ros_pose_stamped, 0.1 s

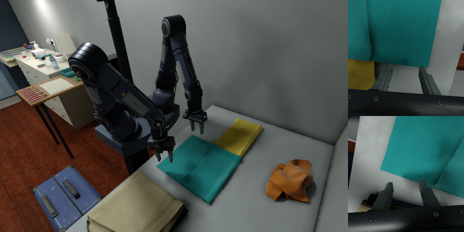R 346 -148 938, 9 -1 -100, 90 43 8, 48. L 348 112 933, 10 0 -100, -99 3 -10, 49. Base. Camera 798 -542 1600, -56 59 -58, 76 64 -8
right_pose: {position: {x: 0.3455, y: -0.1476, z: 0.9375}, orientation: {x: 0.531, y: 0.846, z: 0.022, w: 0.042}}
right_gripper: {position: 0.0483}
left_pose: {position: {x: 0.3477, y: 0.1118, z: 0.9328}, orientation: {x: -0.696, y: 0.717, z: -0.035, w: 0.034}}
left_gripper: {position: 0.0487}
base: {forward: 0.0000, left: 0.0000, turn_left: 0.000}

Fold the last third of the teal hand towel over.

right_pose: {position: {x: 0.3354, y: -0.1454, z: 0.9330}, orientation: {x: 0.593, y: 0.804, z: 0.023, w: 0.034}}
left_pose: {position: {x: 0.3388, y: 0.1110, z: 0.9293}, orientation: {x: -0.696, y: 0.717, z: -0.031, w: 0.031}}
